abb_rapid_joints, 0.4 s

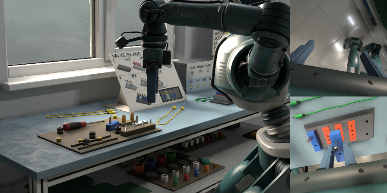R joints 84 128 -83 63 -88 94 -25, -8 -765 141, 0 0 -100, -63 -77 0, 21. L joints -5 115 21 114 119 -93 30, 347 370 259, 0 0 -100, 0 -100 0, 110. Torso joints 301. Base. Camera 287 1441 475, 7 -98 -21, -100 -8 1
T_ROB_R: MoveAbsJ [84.0,127.6,-82.6,63.4,-87.7,93.8,-24.5], vmax, fine, tool0;
T_ROB_R: g_MoveTo 21.1;
T_ROB_L: MoveAbsJ [-4.8,115.5,20.6,113.9,119.2,-92.5,30.4], vmax, fine, tool0;
T_ROB_L: g_MoveTo 110.0;
Set_torso [301.2];
Set_base [0.0,0.0,0.0];

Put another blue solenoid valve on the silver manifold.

T_ROB_R: MoveAbsJ [87.5,127.9,-90.6,63.9,-88.0,87.8,-24.5], vmax, fine, tool0;
T_ROB_R: g_MoveTo 0.1;
Set_base [-0.1,0.0,0.0];
